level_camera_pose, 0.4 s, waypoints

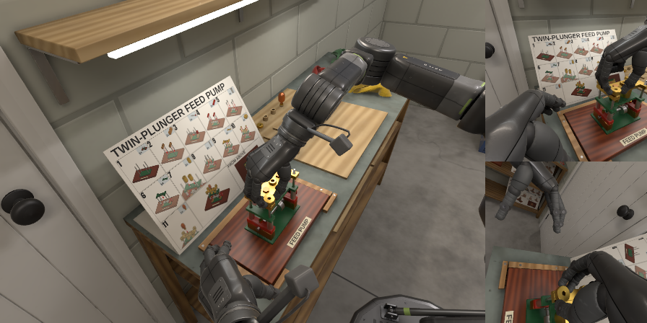R 21 446 392, 0 100 0, -93 0 -37, 17, tips 15 31 124, 23 64 124, 6 62 125, -10 40 59, -21 40 54. L -27 457 241, 29 79 54, 73 18 -66, 96, tips 15 12 123, 21 -106 124, 4 -106 125, -13 -107 122, -28 -104 102. Base. Camera 610, -5 65 75, 100 8 0
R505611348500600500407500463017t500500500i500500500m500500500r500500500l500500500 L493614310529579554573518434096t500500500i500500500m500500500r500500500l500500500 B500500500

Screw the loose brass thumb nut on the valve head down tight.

R505611348500600499415500552002t502515495i499493498m500492497r500501498l500501497
